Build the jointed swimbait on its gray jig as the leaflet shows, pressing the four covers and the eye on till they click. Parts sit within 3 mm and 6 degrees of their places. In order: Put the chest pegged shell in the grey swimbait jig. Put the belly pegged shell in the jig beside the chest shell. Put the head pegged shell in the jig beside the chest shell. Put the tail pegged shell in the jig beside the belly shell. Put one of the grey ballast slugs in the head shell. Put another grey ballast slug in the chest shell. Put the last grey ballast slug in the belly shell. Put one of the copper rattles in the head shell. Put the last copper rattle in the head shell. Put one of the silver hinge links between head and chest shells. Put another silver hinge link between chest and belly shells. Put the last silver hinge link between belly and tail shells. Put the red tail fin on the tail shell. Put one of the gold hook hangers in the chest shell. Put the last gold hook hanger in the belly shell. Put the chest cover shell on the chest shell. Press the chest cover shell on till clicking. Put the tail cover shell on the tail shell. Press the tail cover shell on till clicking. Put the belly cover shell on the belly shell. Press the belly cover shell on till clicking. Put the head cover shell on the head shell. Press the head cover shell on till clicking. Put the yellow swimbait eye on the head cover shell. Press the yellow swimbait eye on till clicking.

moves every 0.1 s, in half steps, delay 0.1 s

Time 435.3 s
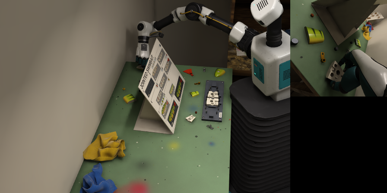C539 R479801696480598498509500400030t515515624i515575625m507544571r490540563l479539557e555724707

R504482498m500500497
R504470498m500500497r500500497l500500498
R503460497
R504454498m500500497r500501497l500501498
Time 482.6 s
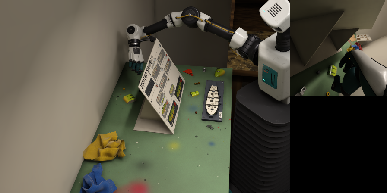C539 R472784646481596481531487406013t517527606i518567608m506544574r490540566l479539559e546720682

R511562471517494497500
R510546487
R506522497503498500500
hold
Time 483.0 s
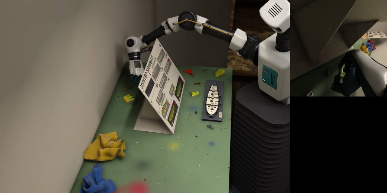C539 R473796643484598488534494406013t517527606i518567608m506544574r490540566l479539559e543722678

R504494498
hold
R504496498
R504506498500502500500
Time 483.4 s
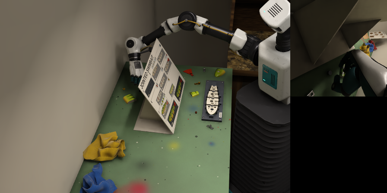C539 R473796643484598488534495406013t517527606i518567608m506544574r490540566l479539559e543721677

R506516500499502501500
R507524498
R506526500
R506526500
